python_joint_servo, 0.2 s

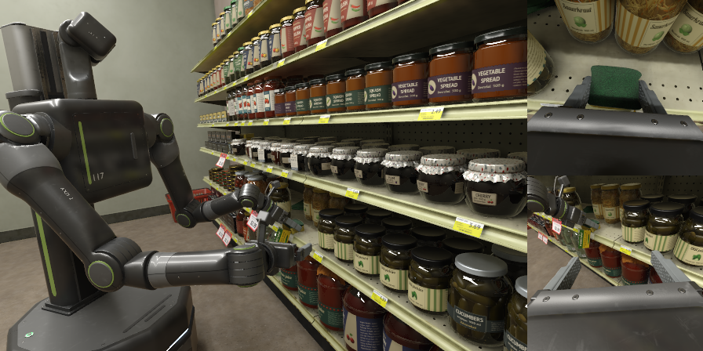R joints 35 -5 61 75 -79 97, 591 73 90, 3 98 -21, 100 -3 0, 110. L joints 0 17 111 -19 -78 -131, 491 426 19, 53 54 -65, 71 -70 0, 69. Torso joints 290. Camera 869 -650 411, -40 90 -17, 92 39 -8
right.servo_j([0.617, -0.086, 1.058, 1.316, -1.371, 1.694])
right.gripper.move(0.110)
left.servo_j([0.006, 0.301, 1.942, -0.337, -1.364, -2.284])
left.gripper.move(0.069)
torso.move(0.290)

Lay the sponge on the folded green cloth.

left.servo_j([-0.034, 0.355, 1.964, -0.293, -1.361, -2.260])
left.gripper.move(0.068)
